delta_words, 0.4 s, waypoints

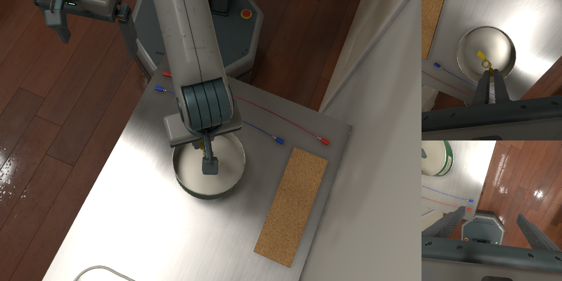R -207 687 430, 0 100 0, -97 0 22, 128. L -5 789 261, -3 99 10, -96 0 -27, 11. Camera 896, 2 95 32, 100 -2 0

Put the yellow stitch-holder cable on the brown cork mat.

R right 0 tipaway 0 L right 148 up 1 near 61 tipnear 2 cw 22 close 2
